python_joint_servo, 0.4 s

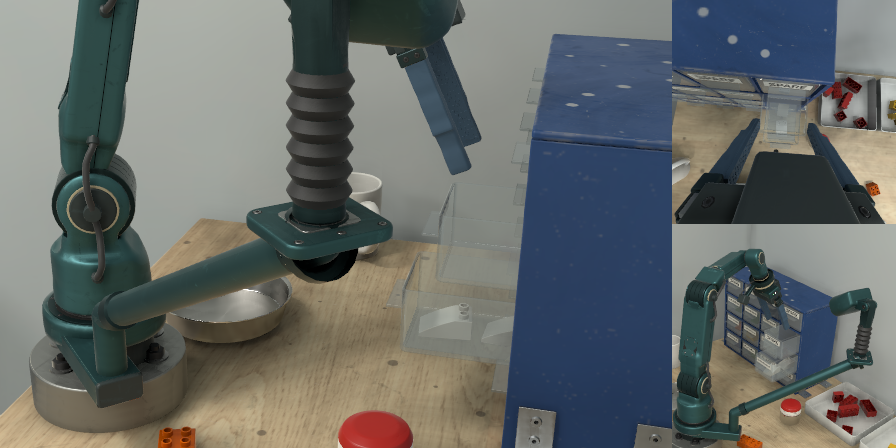R joints 21 3 83 -10 71 25, 266 -189 1167, 30 -30 -90, -70 -71 0, 70. Camera -241 -811 1418, 48 79 -38, 86 -52 2
arm.servo_j([0.372, 0.049, 1.443, -0.181, 1.245, 0.433])
arm.gripper.move(0.070)

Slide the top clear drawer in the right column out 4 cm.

arm.servo_j([0.430, 0.245, 1.176, -0.161, 1.300, 0.360])
